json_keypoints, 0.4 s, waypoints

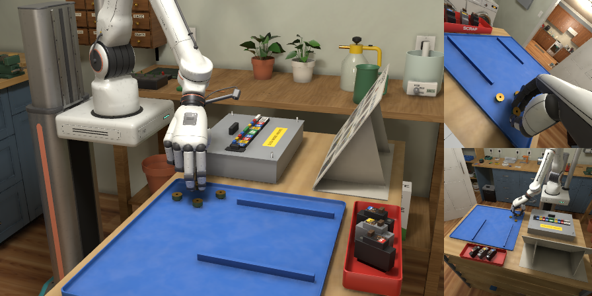R 470 -294 39, 0 0 -100, 24 -97 0, 17, tips 22 50 175, 34 87 177, 9 89 177, -14 58 82, -30 58 74. Base. Camera 950 -1407 599, -32 87 -36, 94 34 -2
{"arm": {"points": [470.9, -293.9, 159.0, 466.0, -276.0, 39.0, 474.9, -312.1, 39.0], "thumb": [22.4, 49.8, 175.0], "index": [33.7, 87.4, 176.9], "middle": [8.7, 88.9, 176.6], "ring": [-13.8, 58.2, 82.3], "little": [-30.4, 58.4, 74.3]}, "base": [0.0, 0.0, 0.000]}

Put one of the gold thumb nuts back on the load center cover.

{"arm": {"points": [470.4, -293.2, 232.5, 467.1, -282.5, 112.5, 472.4, -303.8, 112.5], "thumb": [22.5, 57.9, 172.7], "index": [32.7, 84.9, 176.2], "middle": [8.6, 83.4, 174.6], "ring": [-14.3, 60.6, 79.9], "little": [-30.3, 59.1, 72.6]}, "base": [0.0, -0.1, 0.000]}
